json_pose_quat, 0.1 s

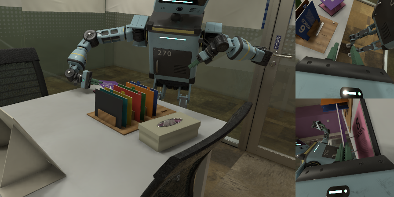R 355 -411 77, 0 99 -13, 10 -12 -99, 3. L 349 155 262, -23 -67 -71, -94 33 -1, 39. Base. Camera 1844 225 576, -92 -20 -34, -23 97 7
{"right": {"position": [0.355, -0.411, 0.077], "rotation": [0.660, -0.749, -0.038, -0.032], "gripper": 0.003}, "left": {"position": [0.349, 0.155, 0.262], "rotation": [0.309, 0.535, -0.754, 0.223], "gripper": 0.039}, "base": [0.000, 0.000, 0.000]}

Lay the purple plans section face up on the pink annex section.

{"right": {"position": [0.354, -0.410, 0.069], "rotation": [0.656, -0.752, -0.042, -0.035], "gripper": 0.000}}
